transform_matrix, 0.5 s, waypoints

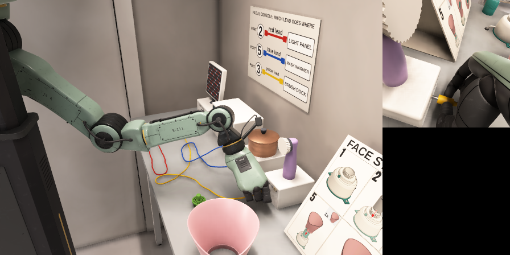R -138 -726 31, 21 -32 -92, -98 -13 -18, 0, tips 21 41 128, 25 67 131, 8 54 75, -13 51 68. Base. Camera -861 -482 639, 89 -6 -45, -9 -100 -5
matrix: 0.065 -0.976 0.210 -0.138 -0.938 -0.131 -0.321 -0.726 0.340 -0.176 -0.924 0.031; gripper: 0.000; thumb: 0.021 0.041 0.128; index: 0.025 0.067 0.131; middle: 0.008 0.054 0.075; ring: -0.013 0.051 0.068
base: 0.000 0.000 0.000

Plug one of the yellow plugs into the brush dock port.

matrix: 0.068 -0.975 0.210 -0.132 -0.937 -0.135 -0.322 -0.746 0.342 -0.175 -0.923 0.031; thumb: 0.025 0.061 0.118; index: 0.029 0.049 0.119
